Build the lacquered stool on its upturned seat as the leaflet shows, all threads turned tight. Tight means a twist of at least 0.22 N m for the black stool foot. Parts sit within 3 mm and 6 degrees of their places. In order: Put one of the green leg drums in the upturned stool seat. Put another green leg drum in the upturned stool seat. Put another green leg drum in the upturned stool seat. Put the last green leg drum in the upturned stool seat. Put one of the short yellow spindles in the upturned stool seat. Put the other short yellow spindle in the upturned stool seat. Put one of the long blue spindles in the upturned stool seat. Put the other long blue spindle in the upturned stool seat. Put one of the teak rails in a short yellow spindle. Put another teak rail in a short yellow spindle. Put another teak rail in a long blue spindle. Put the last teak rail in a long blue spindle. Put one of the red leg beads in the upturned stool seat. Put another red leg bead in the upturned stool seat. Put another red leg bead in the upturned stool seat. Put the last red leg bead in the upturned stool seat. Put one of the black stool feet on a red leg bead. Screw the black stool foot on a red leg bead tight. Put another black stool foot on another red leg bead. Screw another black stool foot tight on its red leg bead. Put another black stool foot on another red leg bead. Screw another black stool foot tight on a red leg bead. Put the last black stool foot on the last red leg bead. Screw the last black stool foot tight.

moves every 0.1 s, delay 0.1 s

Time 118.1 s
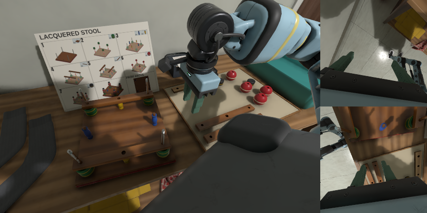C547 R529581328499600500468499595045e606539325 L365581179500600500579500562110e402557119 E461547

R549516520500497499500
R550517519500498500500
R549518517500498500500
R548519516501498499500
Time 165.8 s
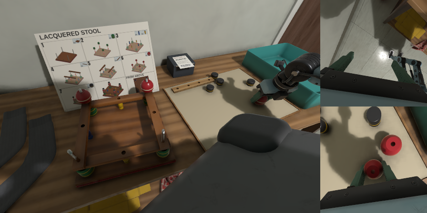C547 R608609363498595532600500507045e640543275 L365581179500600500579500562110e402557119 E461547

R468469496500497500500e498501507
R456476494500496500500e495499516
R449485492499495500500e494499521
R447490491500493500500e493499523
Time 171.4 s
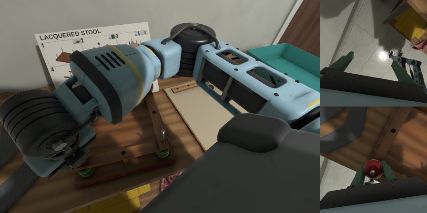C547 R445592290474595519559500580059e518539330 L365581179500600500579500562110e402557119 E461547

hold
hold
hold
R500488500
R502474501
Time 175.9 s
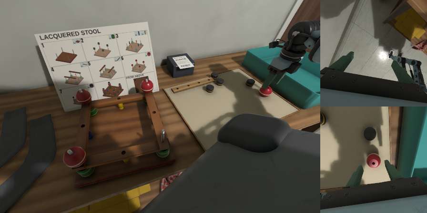C547 R621600374500600500590500544062e631541297 L365581179500600500579500562110e402558119 E461547

hold
R500511500
R500521500e500504500
R500524500
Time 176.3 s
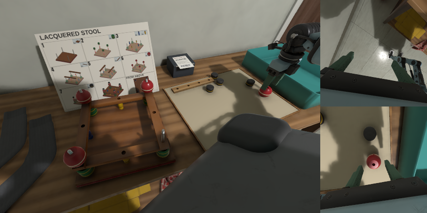C547 R621604374500600500590500544062e631542297 L365581179500600500579500562110e402558120 E461547

R499522501
R499518500
R500513500
R501507500
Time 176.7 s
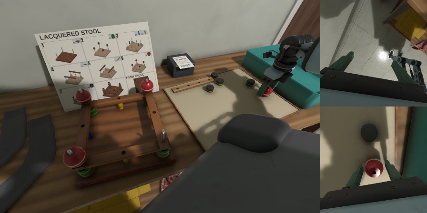C547 R621612374500600500590500544062e631542298 L365581179500600500579500562110e402557119 E461547

hold
hold
R500499500500500500460
R500500500500500500460
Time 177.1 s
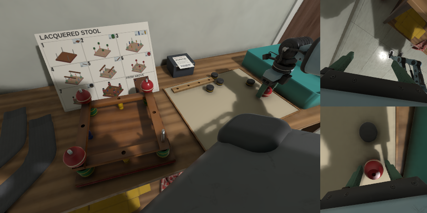C547 R621613374500600501590500544062e631542298 L365581179500600500579500562110e402557119 E461547

R500500500500500500460
R500500500500500500460
R500500500500500500490
R500500500500500500490
R500500500500500500490
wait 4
R499488500
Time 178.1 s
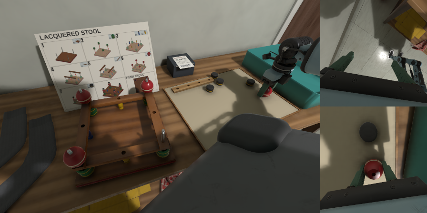C547 R621613374500600501590500544046e631542298 L365581179500600500579500562110e402557119 E461547

R496476499
R484469497500499500500
R470468495
R458475493e499502502
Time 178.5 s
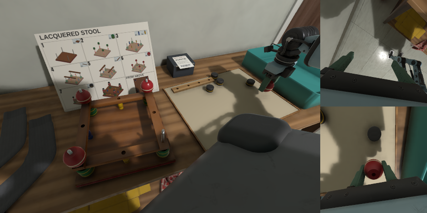C547 R614601373500600501589500545046e631541297 L365581179500600500579500562110e402558120 E461547

R451483490500499500500e497502505
R449488488e496501507
R449489486499498500500e494500510
R450489484e493501512
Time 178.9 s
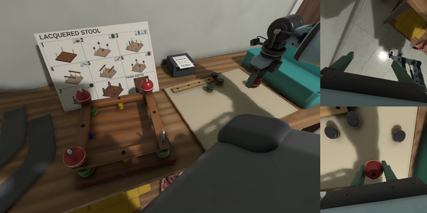C547 R592594368500600501589499546046e630542300 L365581179500600500579500562110e402557120 E461547

R451489482499498501500
R452490480
R452490479500498500500
R454489477
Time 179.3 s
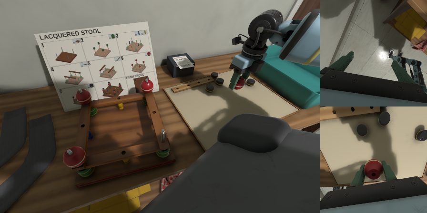C547 R574590361500600501588500548046e627542304 L365581179500600500579500562110e402557120 E461547

R454489475500498500500
R456489473
R456489471499498501500
R458489469
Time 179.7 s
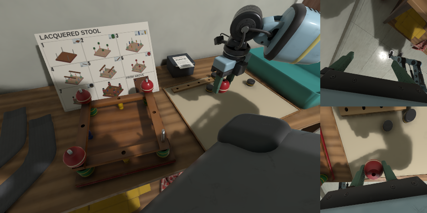C547 R554585350500600501586499550046e622541311 L365581179500600500579500562110e402557119 E461547

R459489468499499500500
R460489466500498500500
R461489465500498500500e472494522 Le500501500
R463489463e470491523
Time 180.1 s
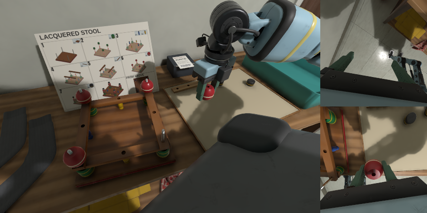C547 R536580336500600501585500553046e612541320 L365581179500600500579500562110e402557119 E461547

R465489462499498500500
R466490461
R468490462500499501500
R473491464500499501500
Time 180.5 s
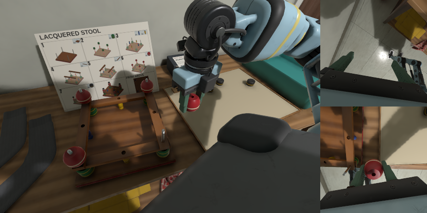C547 R519575317500600501584500554046e593536333 L365581179500600500579500562110e402558120 E461547

R478492469
R484494477e474490507
R490497485
R495498492
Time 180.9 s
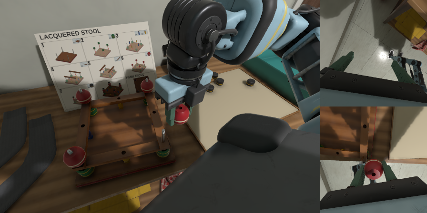C547 R512573307500600501584500555046e583533336 L365581179500600500579500562110e402558120 E461547

hold
hold
hold
hold
R491501497
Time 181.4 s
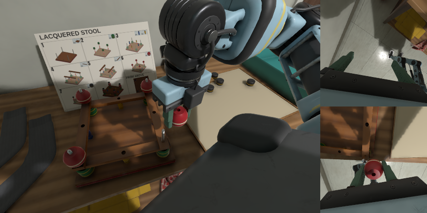C547 R511572306499600500584500555046e580532337 L365581179500600500579500562110e402558120 E461547

R482503494500499499500
R479505493500499499500
R482507494
R490509497
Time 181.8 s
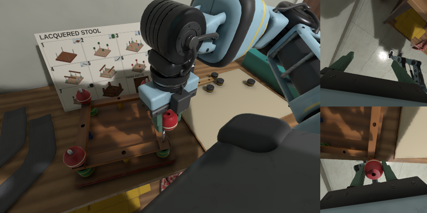C547 R504574304501600500583499555046e573532339 L365581179500600500579500562110e403558120 E461547

R497510499
R500511500
R500510499
hold
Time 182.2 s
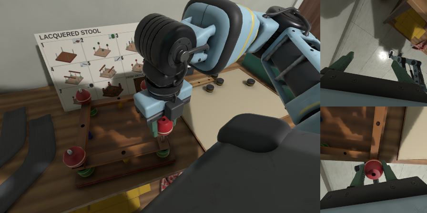C547 R502579303500600500583500555046e569535339 L365581179500600500579500562110e402558120 E461547

R500501500
hold
hold
R500513500
R500525500
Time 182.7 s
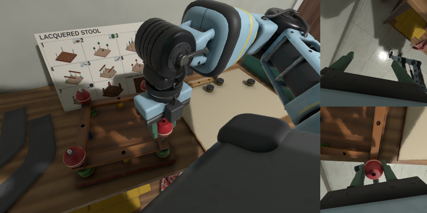C547 R502581303500600500583500555046e570536339 L365581179500600500579500562110e402558120 E461547

R500526500e503510501
R501521500
R500514500
R500509500500500500516
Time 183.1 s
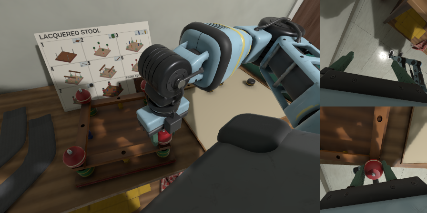C547 R502591303500600500583500555046e570540339 L365581179500600500579500562110e402558120 E461547

R500505500
hold
hold
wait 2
R500489500
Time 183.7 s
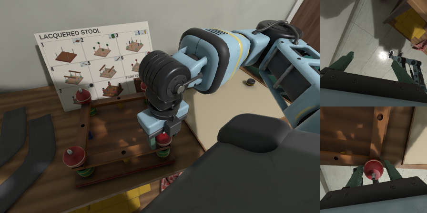C547 R502592303500600500583500555062e570540339 L365581179500600500579500562110e402558120 E461547

R501476501
R504464506500499500500
R509460512500498500490
R517466524500496500500
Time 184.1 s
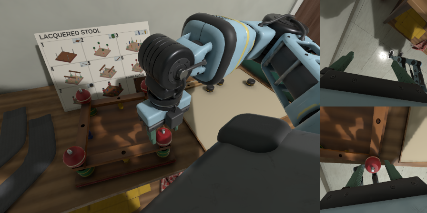C547 R503583304500600500583500556062e571536339 L365581179500600500579500562110e402558120 E461547

R524478534500494500500
R528491539500492500500e542502488
R529502541500490499500e541505486
R530509541500489499500
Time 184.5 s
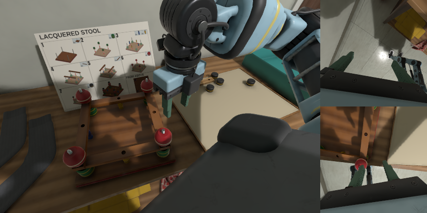C547 R512572317499600500578500563052e586534335 L365581179500600500579500562110e402558120 E461547

R529513540500489500500
R528515540501489500500
R529516540501489500500
R529516540500490500500
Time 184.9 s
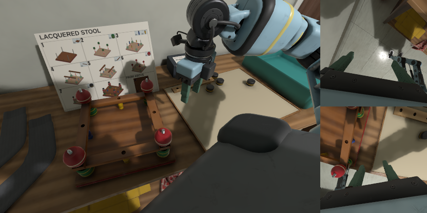C547 R527578337500600500565500576052e604539327 L365581179500600500579500562110e402558120 E461547

R529516540500490500500
R528516540501489500500
R528515540501489500500
R528515540500489500500
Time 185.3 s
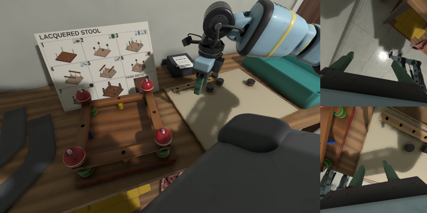C547 R540585354500600500552500585052e610542322 L365581179500600500579500562110e402558120 E461547

R528516539500490500500
R528517539501490500500
R526516538501490500500
R523515533501492500500
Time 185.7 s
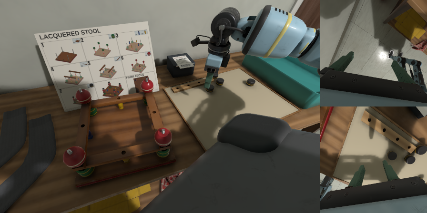C547 R551591369500600500540500591052e612543321 L365581179500600500579500562110e402558120 E461547

R518515527501495500500
R512513519
R507511512500499500500e498499502
R503506505500499500500e499497501
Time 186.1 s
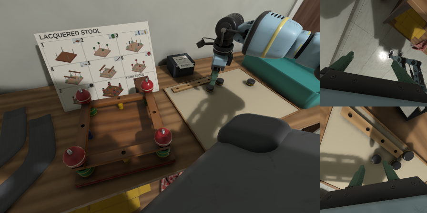C547 R560599381500600500533500594052e610544322 L365581179500600500579500562110e402558120 E461547

hold
hold
R500500500
hold
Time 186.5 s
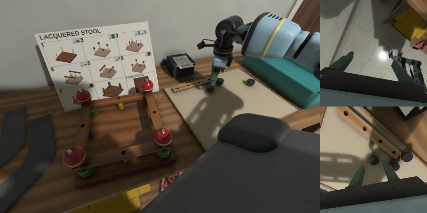C547 R560599382500600500532500595052e610543322 L365581179500600500579500562110e402558120 E461547

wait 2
R500510500
R500521501
R500525501
R499523501
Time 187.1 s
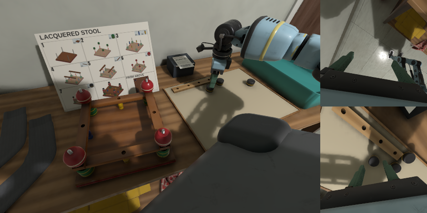C547 R560605383500600500532500595052e609545323 L365581179500600500579500562110e402558120 E461547

R499518501
R500513500
R501507500
hold
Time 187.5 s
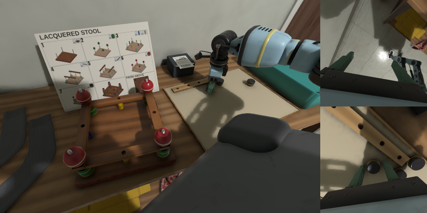C547 R560612383500600500532500595052e609546323 L365581179500600500579500562110e402558120 E461547

R500500500
R500500500500500500460
R500500500500500500460
R500500500500500500460
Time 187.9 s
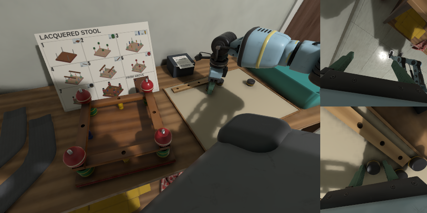C547 R560613383500600500532500595044e609546323 L365581179500600500579500562110e402558120 E461547

R500500500500500500463
hold
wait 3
R499488500
R498475499
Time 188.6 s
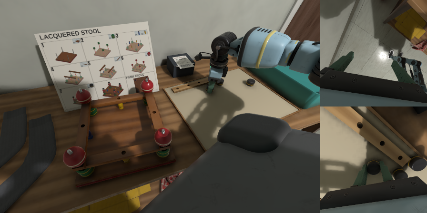C547 R560611383500600500532500595035e609545323 L365581179500600500579500562110e402558119 E461547

R490463497500498500500
R481457494500495500500
R470459491500492500500
R462466489500490500500
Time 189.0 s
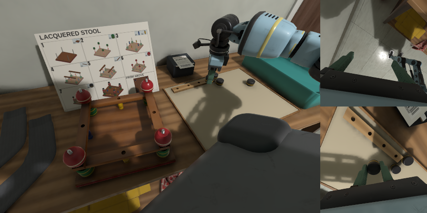C547 R554596381499600501527499596035e608544324 L365581179500600500579500562110e402558120 E461547

R457474487500486500500e479493514
R456479487500483500500
R455481486500482500500
R455482486500481500500
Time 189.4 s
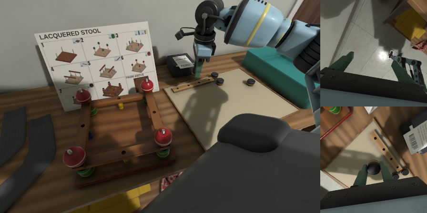C547 R533583375499600501502499600035e597540331 L365581179500600500579500562110e402558120 E461547

R455484487500481500500
R455485487499482500500
R455486486499482500500
R455487486500481500500e464491510
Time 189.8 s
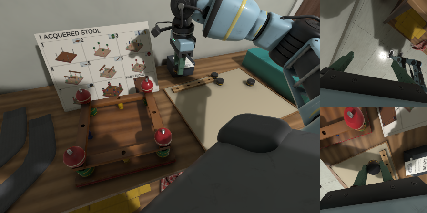C547 R514577369500600500474500597035e582538337 L365581179500600500579500562110e402558120 E461547

R455489486501481500500e463489508
R456490487500482500500
R455491487500482501500
R455493487500481501500
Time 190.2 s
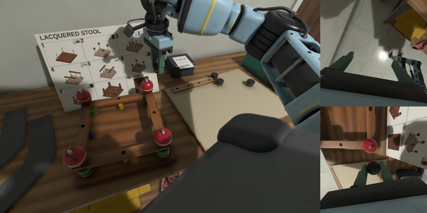C547 R494573363500600500448500585035e566535340 L365581179500600500579500562110e402558120 E461547

R456494487500481500500
R456495486500482500500
R455497486501482500500
R455498487501482500500
